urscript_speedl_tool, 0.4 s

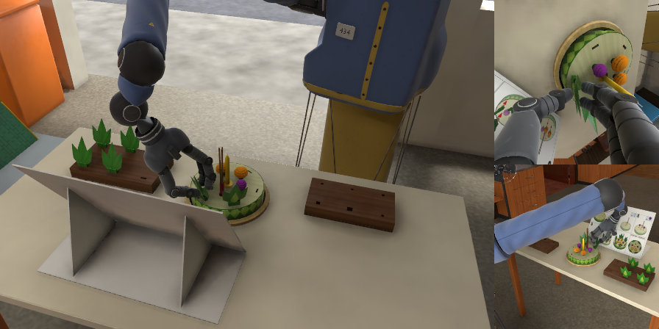R -104 654 775, 50 86 8, 63 -43 64, 11, tips 0 -17 176, 15 16 178, -15 16 178. Base. Camera 1542, 1 60 80, 100 -2 0

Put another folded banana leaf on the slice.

speedl(in_tool([-0.032, 0.017, -0.115, 0.00, 0.00, 0.00]), a=5)
rq_move(234)
set_thumb([0.000, 0.000, 0.000])
set_index([0.000, 0.000, 0.000])
set_middle([0.000, 0.000, 0.000])
set_base([0.000, 0.000, 0.000])
